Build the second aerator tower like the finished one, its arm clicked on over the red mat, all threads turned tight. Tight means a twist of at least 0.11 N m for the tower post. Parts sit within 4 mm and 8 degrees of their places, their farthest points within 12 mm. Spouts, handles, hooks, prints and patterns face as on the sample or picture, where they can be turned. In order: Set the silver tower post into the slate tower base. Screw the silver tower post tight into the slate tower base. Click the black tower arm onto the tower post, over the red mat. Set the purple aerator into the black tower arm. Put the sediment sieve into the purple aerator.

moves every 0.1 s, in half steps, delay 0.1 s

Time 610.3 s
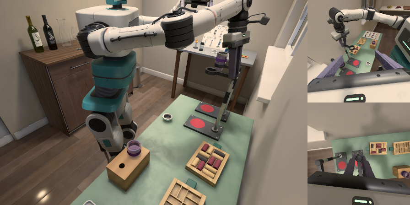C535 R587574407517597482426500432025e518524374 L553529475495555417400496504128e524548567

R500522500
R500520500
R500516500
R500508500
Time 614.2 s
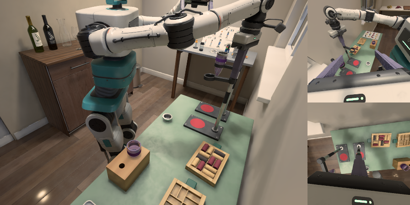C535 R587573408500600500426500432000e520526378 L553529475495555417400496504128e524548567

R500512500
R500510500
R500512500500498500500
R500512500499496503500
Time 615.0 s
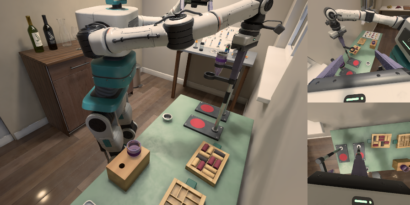C535 R587574408500600500427500431000e520526378 L553528475495555417400496504128e524548567

R501544497
R502550499
hold
hold
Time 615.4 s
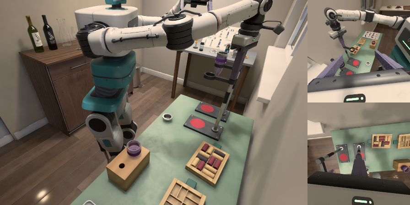C535 R587575408501600500427501431000e520526378 L552528475495555417400496504128e524548567

hold
R502536499
R500524500
R500508500
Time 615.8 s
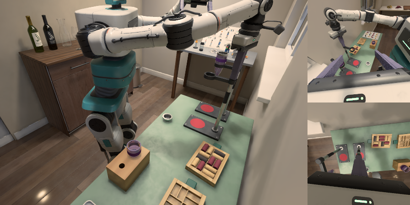C535 R587575408500600500427500431000e520526379 L553529475495555417400496504128e524548567

R498496501501500502536
R498494501
hold
hold
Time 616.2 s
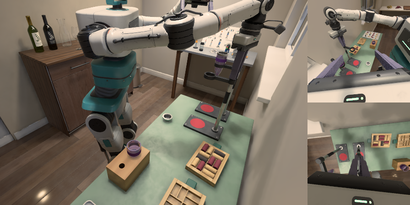C535 R586574408499600500427500431030e520526379 L553529475495555417400496504128e524548567

hold
hold
hold
R500504500
R500512500
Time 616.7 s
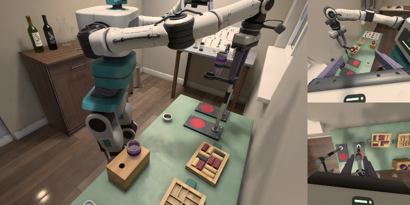C535 R586574408499600500427500431036e520526379 L553529475495555417400496504128e524548567

R500520500
R500524500
R500520500
R500510500
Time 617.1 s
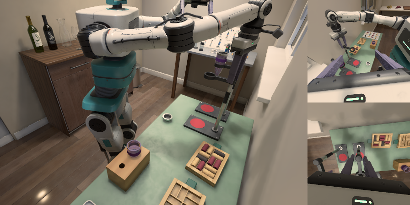C535 R586578408499600500427500431036e520528377 L553529475495555417400496504128e524548567

R500504500
R500502500500500500479
hold
hold
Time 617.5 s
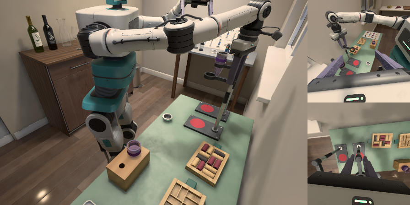C535 R587579408499600500427500431025e520528377 L553529475495555417400496504128e524548567

hold
R500498500
hold
R500496500
R500494500
hold
hold
R500500500
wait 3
R500500500500500500511
hold
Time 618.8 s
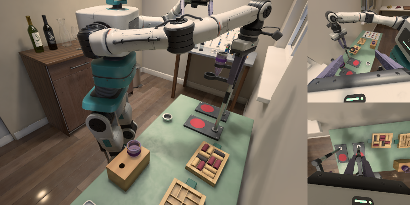C535 R587579408499600500427499431025e520528377 L553529475495555417400496504128e524548567

hold
hold
hold
hold
R500496500
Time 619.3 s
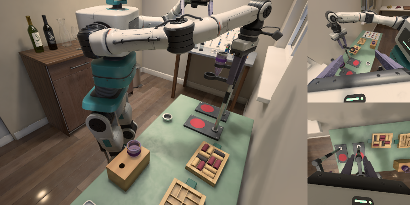C535 R587579408499600500427499431036e520528377 L553529475495555417400496504128e524548567

R500486500
R499476498
R497464499
R490458494499498498500
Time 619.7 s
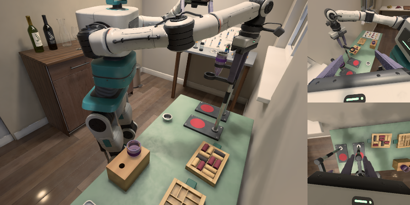C535 R586574407499600500427500431036e520526379 L553529475495555417400496504128e524548567

R475462481499496498500
R457476463502492499540e470482435
R438492448502486499540e451484406
R425506444504478498540e441498395
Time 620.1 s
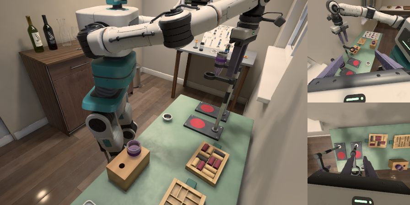C535 R578568400501600500432501427036e514522365 L553529475495555417400496504128e524548567

R423514445503470496540
R425520448503466496540
R427524452503464496525
R427528454503464496500
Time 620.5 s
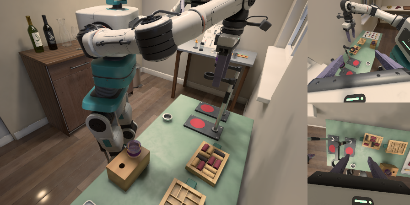C535 R561572389505600503452505412077e499526345 L553529475495555417400496504128e524548567

R427530454503464496500
R428532455501464497500
R429532457500464496500
R429532457502466495500
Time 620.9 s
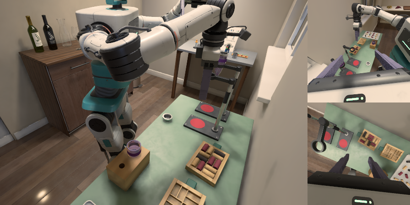C535 R545579379508600505478507403077e482532332 L553529475495555417400496504128e524548567

R428536460502466495500
R429538462500464496500
R428538463499464494500
R428538464499466494500
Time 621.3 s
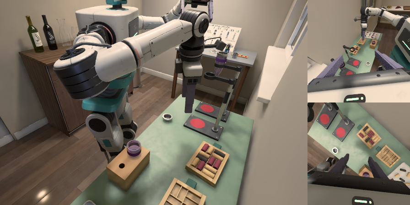C535 R530587370511599508505508400077e461538325 L553529475495555417400496504128e524548567

R428540464499466494500
R429542466499464494500
R428544469499464494500
R428544471498466492500
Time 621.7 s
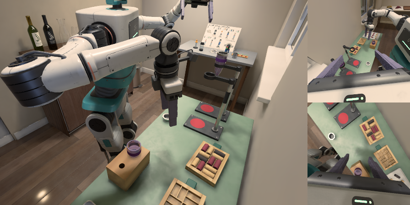C535 R514596363514598511532506405077e437542324 L553529475495555417400496504128e524548567

R428546473498466492500
R427550474496466493500
R423554476497470495500e395506544 Le500498500
R427554479497478495500e403508553
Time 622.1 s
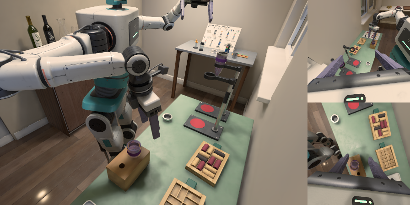C535 R497607357517598513554502416077e412543332 L553529475494555417400496504128e524548567

R439550486498486496500
R455542491
R475534495500498500500
R490526498
